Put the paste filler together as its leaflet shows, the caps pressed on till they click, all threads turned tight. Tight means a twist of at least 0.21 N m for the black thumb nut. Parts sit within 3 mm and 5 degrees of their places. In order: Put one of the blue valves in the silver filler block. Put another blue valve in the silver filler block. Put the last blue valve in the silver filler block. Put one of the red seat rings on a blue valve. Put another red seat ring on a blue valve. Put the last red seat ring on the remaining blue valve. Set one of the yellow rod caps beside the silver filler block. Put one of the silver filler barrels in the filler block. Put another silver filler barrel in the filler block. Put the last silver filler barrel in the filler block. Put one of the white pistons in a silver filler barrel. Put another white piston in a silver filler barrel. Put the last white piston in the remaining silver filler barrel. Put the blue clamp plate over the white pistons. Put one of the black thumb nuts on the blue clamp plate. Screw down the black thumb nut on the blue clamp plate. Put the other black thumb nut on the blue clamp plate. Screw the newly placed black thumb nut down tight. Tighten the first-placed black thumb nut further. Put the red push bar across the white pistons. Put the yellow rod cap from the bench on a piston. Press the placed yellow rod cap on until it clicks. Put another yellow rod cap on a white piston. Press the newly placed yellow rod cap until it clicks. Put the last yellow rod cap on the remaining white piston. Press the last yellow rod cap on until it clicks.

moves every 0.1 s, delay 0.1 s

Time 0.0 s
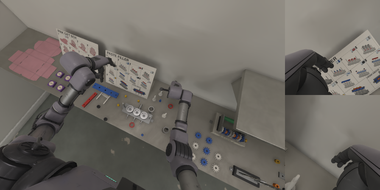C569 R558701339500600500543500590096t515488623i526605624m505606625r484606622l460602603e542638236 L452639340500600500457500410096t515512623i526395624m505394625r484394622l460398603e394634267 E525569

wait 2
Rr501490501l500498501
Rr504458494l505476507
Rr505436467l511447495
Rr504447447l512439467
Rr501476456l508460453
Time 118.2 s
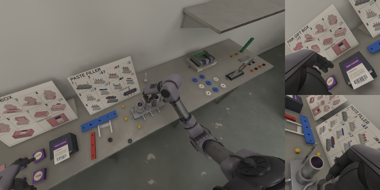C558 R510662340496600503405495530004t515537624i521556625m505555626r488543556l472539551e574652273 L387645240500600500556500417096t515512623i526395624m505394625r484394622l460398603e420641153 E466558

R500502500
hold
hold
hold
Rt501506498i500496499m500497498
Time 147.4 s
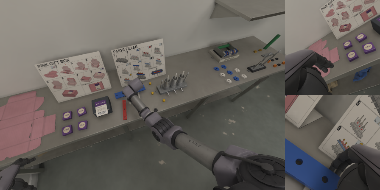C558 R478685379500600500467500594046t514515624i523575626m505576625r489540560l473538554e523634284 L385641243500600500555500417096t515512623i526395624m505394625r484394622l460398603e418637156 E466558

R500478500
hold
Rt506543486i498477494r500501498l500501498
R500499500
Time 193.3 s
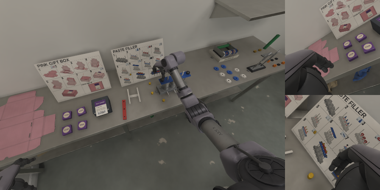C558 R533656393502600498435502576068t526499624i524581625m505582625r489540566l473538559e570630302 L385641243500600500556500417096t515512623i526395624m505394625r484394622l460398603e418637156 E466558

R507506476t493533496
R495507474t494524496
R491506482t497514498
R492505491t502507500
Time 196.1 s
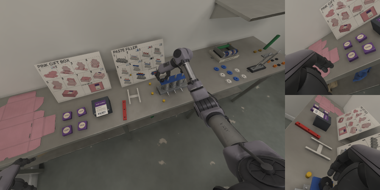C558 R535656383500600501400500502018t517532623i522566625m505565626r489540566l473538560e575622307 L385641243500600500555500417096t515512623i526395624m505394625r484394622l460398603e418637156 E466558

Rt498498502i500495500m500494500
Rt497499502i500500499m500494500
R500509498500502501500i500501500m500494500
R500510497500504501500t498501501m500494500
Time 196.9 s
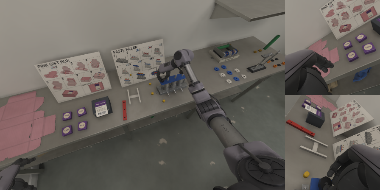C558 R536656383501600501404500528012t515535624i522565626m505559626r489540566l473538560e580626303 L385641243500600500555500417096t515512623i526395624m505394625r484394622l460398603e418637156 E466558

R498510497499528501500t500503501m500499500
R498510497499529501500t501504499i500496499m500497499
R498510496499528501500t503520492i499488496m500490495r500500498l500500498
R498511496500528501500t506533483i498481493m500484491r500500497
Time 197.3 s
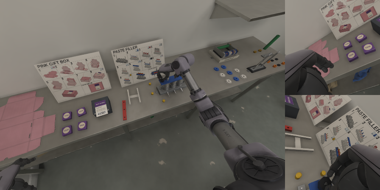C558 R536656383501600501423500564009t513535624i522562625m505557625r489540566l473538559e583632297 L385641243500600500555500417096t515512623i526395624m505394625r484394622l460398603e418637156 E466558

R497510497500528501500t508538479i498481492m500482489l500500497
R497510497499529501500m500483490r500500497
R497510497499529501500t509538480r500500497l500500498
R497510497499529501500l500500498
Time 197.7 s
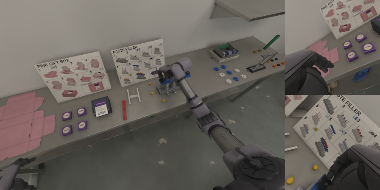C558 R536656383501600501455500589007t510535624i522559624m505556624r489540562l473538556e577637292 L385641243500600500556500417096t515512623i526395624m505394625r484394622l460398603e418637156 E466558

R497510497499528501500i499485494r500500497l500500498
R497510497499529501500
R497510497499529501500t512537480r500501497l500501498
R497509497499529501500
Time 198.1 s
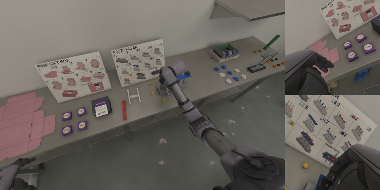C558 R536656383500600501489499599005t506536623i521556623m505556624r489540559l473538555e567641289 L385641243500600500556500417096t515512623i526395624m505394625r484394622l460398603e418637156 E466558

R496509497499523500500
R496509497499512500500r500501498l500501498
R496509497499504501500
hold
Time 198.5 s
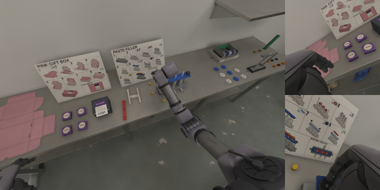C558 R536656383501600501515499599004t505537623i521556623m505556624r488542556l472539552e561641289 L385641243500600500555500417096t515512623i526395624m505394625r484394622l460398603e418637156 E466558

hold
R499501499500500500500
hold
hold
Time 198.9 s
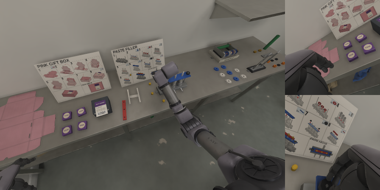C558 R536656383501600501515498599003t505538622i521556623m505555624r488542556l472540552e561641289 L385641242500600500556500417096t515512623i526395624m505394625r484394622l460398603e418637156 E466558

hold
R499500500500500500500
hold
hold
hold
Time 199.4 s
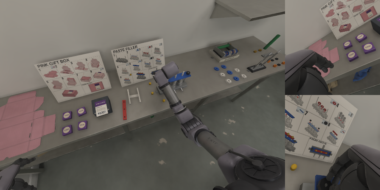C558 R537656383501600502515498599001t506539622i521557623m505554624r488542556l472540552e561641289 L385641243500600500555500417096t515512623i526395624m505394625r484394622l460398603e418637156 E466558

hold
Rt513530485i499489495m500487492r500501501
Rt510515494i500498499m500498497r500499504l500499503
Rt508492501i501510501m500511500r500499505l501498506
Rt507482503i501515502m500517501r500497507
Rt508480503i501517503m500518503r500498507l500499505
Rt508483502i501509502m500510502r500499505l500500503
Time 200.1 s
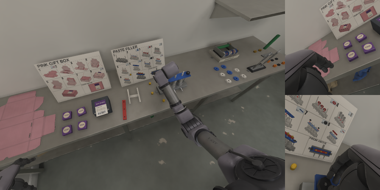C558 R536655383501600502515498599028t512526624i523570625m505569625r489540563l473537558e561641289 L385641243500600500556500417096t515512623i526395624m505394625r484394622l460398603e418637156 E466558

Rt506488500i500502500
Rt501498500m500500499
Rt498503500m500499500
Rt498505500
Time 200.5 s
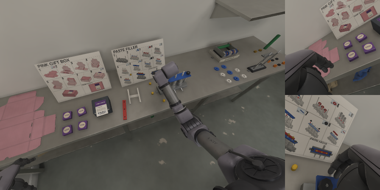C558 R536656383501600502515498599040t517517624i523572625m505572625r489540566l473538559e561641289 L385641243500600500555500417096t515512623i526395624m505394625r484394622l460398603e418637156 E466558

R499502500499492501500t499503500i500501500m500501500
R498507499498474501500m500501500
R498508499499459500500
R499504499500453500500
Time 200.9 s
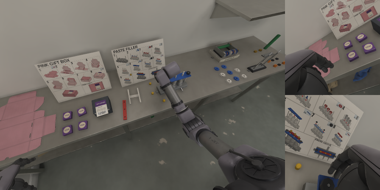C558 R536658383501600500483500598037t515521624i523573625m505573625r489540566l473538559e570641289 L385641243500600500555500417096t515512623i526395624m505394625r484394622l460398603e418637156 E466558

R499501500500453501500
R500499500500452501500
R500499500500453501500
R500499500500453501500
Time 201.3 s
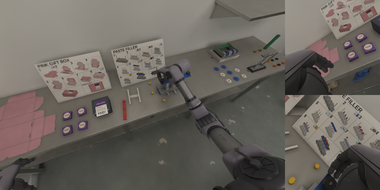C558 R536658382501600500430501572037t515521624i523573625m505573625r489540566l473538559e582633296 L385641243500600500555500417096t515512623i526395624m505394625r484394622l460398603e418637156 E466558

R500499501500452501500
R500499501500453501500
R500498500500462501500
R499499500500480501500
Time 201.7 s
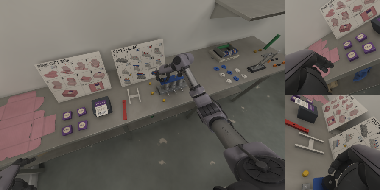C558 R535658383500600501400500507037t515521624i523573625m505573625r489540566l473538559e576623306 L385641243500600500556500417096t515512623i526395624m505394625r484394622l460398603e418637156 E466558

hold
hold
hold
R500499500
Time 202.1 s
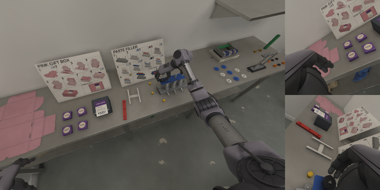C558 R535658383500600501400500502037t515521624i523573625m505573625r489540566l473538559e575622307 L385641243500600500556500417096t515512623i526395624m505394625r484394622l460398603e418637156 E466558

Rt500501500i500499500m500498500
Rt500505500i500496500m500495500
Ri500495500m500495500
Rt500505500m500495500
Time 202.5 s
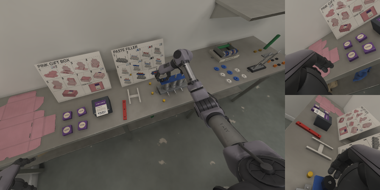C558 R535658382500600501400500502030t515524624i523570625m505569625r489540566l473538559e575622307 L385641243500600500556500417096t515512623i526395624m505394625r484394622l460398603e418637156 E466558

Rt500504500i500495500m500495500
R500500500500501500500t500504500i500495500m500495500
Rt500499500m500495500
R500500500500501500500i500501500m500495500
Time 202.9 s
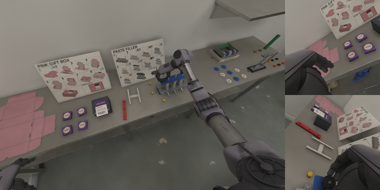C558 R536658382500600501400500503024t515526625i522566626m505564625r489540566l473538559e576623307 L385641243500600500556500417096t515512623i526395624m505394625r484394622l460398603e418637156 E466558

Rm500495500
R500501500500503500500t500508498i500496499m500498499
R500501500500506500500t502522494i499488497m500492495r500501498l500500498
R500500500500515500500t502524493i499488497m500491495r500500497
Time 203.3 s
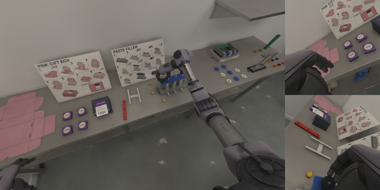C558 R535658383500600501400500506022t515526624i522565625m505561626r489540566l473538559e577623306 L385641243500600500555500417096t515512623i526395624m505394625r484394622l460398603e418637156 E466558

R500500500500523500500t503524493i499488497m500490495l500500497
R500500500500527500500t504527491i499486496m500488495r500500497
R500500500500528500500t505529489i499485495m500487494r500500497l500500498
R500500500500529500500l500500498
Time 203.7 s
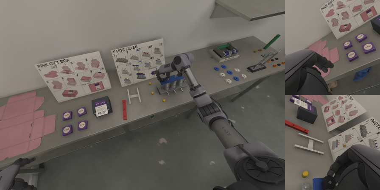C558 R536658383500600500409500542019t513528624i522564625m505560625r489540561l473538556e582629300 L385641243500600500556500417096t515512623i526395624m505394625r484394622l460398603e418637156 E466558

R499500500500528500500t506529489m500488494r500500497l500500498
R499500500500528500500l500500498
R499500500500529500500t507531488i499485495m500487494r500501497l500501498
R499500500500528500500t508534485i499483493m500485492l500501498
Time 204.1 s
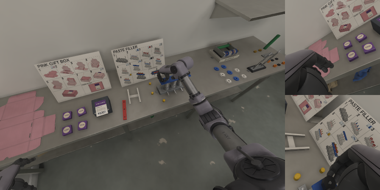C558 R536658382500600500434500575019t512528624i522563625m505560625r489540558l473538554e582635294 L385641243500600500556500417096t515512623i526395624m505394625r484394622l460398603e418637156 E466558

R499500500500528500500t509538482i498481492m500483491r500501498l500501498
R499500500500528500500t510540481i498480492m500482491r500501499
R499500500500529500500r500501499l500501499
R499500500500529500500t512539481r500502499l500501499
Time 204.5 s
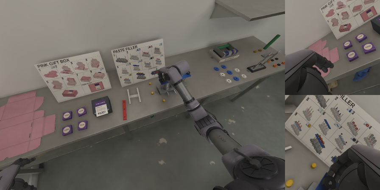C558 R536658382499600500469499595018t510529624i522563625m505560625r488542556l473539552e574640290 L385641243500600500556500417096t515512623i526395624m505394625r484394622l460398603e418637156 E466558

R499500501500529499500
R498500501500529499500
R498500501499527500500t514540481l500501500
R498500501499519500500
